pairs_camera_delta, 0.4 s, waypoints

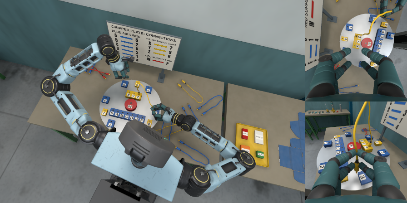R 7 50 1019, -82 -29 49, 50 -79 37, 0, tips 19 -4 131, 19 7 131, -19 13 131, -19 -9 131. L -152 -150 921, 20 39 90, -4 92 -39, 23, tips 19 20 131, 19 -19 131, -19 -20 131, -19 19 131. Base. Camera 1939, 7 -41 -91

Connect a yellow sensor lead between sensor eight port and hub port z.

R: position x=-7 y=+34 z=+1 rotation rx=+8.9 ry=-16.2 rz=+1.2 grip=+1 thumb thumb_x=+0 thumb_y=+21 thumb_z=-13 index index_x=+0 index_y=-33 index_z=-23 middle middle_x=+0 middle_y=-34 middle_z=-21 ring ring_x=+0 ring_y=+33 ring_z=-22 | L: position x=+0 y=+0 z=+0 grip=+1 thumb thumb_x=+0 thumb_y=+0 thumb_z=+0 index index_x=+0 index_y=-1 index_z=+0 middle middle_x=+0 middle_y=+0 middle_z=+0 ring ring_x=+0 ring_y=+0 ring_z=+0 | base forward=+0 left=+0 turn_left=+0.0
